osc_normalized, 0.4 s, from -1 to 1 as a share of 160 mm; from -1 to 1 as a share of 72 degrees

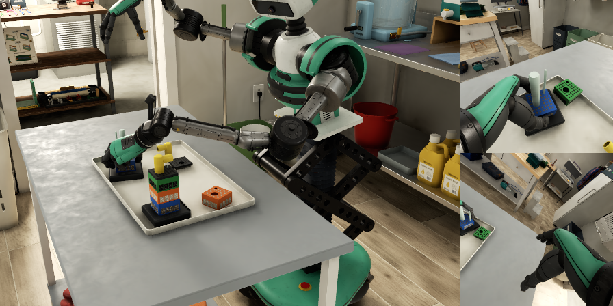R 581 -218 336, 0 0 -100, 100 0 0, 96, tips 15 -12 123, 21 106 124, 4 106 125, -13 107 122, -28 104 102. L 684 77 46, -11 -54 -83, -98 20 0, 56, tips 18 -10 124, 25 -80 125, 7 -80 125, -10 -43 56, -22 -42 51. Base. Camera 986 1453 685, -38 -83 -41, -91 42 -1

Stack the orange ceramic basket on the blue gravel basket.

[0.000, 0.000, 0.000, 0.000, 0.000, 0.000, -1.00, 0.000, 0.000, 0.000, 0.000, 0.000, 0.000, 0.000, 0.000, 0.000, 0.000, 0.000, 0.000, 0.000, 0.000, 0.000, -0.002, 0.005, 0.113, 0.002, -0.003, 0.003, -0.52, -0.010, 0.042, 0.000, -0.007, -0.056, 0.000, -0.007, -0.057, 0.000, 0.002, 0.013, 0.047, -0.002, 0.008, 0.033, 0.000, 0.000, 0.000]
